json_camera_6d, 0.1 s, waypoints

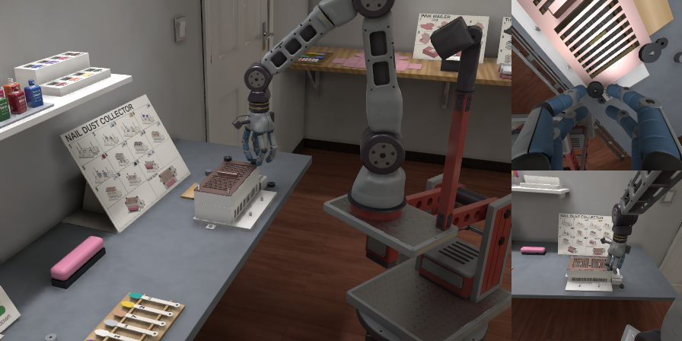R 11 -40 1654, 1 92 40, -59 -32 74, 29, tips 18 -22 147, 18 22 146, -18 21 147, -18 -22 146. Base. Camera 1530, 0 -92 -40
{"arm": {"position": [0.011, -0.040, 1.654], "rotation": [-0.808, 0.242, -0.536, -0.589, -0.322, 0.741], "gripper": 0.029, "thumb": [0.018, -0.022, 0.147], "index": [0.018, 0.022, 0.146], "middle": [-0.018, 0.021, 0.147], "ring": [-0.018, -0.022, 0.146]}, "base": [0.000, 0.000, 0.000]}

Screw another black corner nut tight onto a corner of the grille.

{"arm": {"position": [-0.001, -0.043, 1.660], "rotation": [-0.174, 0.399, -0.901, -0.985, -0.063, 0.162], "gripper": 0.029, "thumb": [0.018, -0.023, 0.147], "index": [0.018, 0.022, 0.146], "middle": [-0.018, 0.021, 0.146], "ring": [-0.018, -0.022, 0.146]}, "base": [-0.001, 0.000, 0.000]}
